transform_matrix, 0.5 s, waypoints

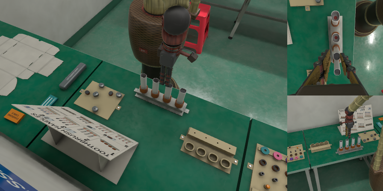R 444 267 201, -1 0 -100, -100 -6 1, 30. Base. Camera 895 424 787, -47 -29 -84, -50 86 -2
matrix: 0.059 -0.998 -0.007 0.444 -0.998 -0.059 -0.002 0.267 0.002 0.007 -1.000 0.201; gripper: 0.030
base: 0.000 0.000 0.000

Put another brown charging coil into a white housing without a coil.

matrix: 0.058 -0.998 -0.007 0.507 -0.998 -0.058 -0.004 0.112 0.004 0.007 -1.000 0.186
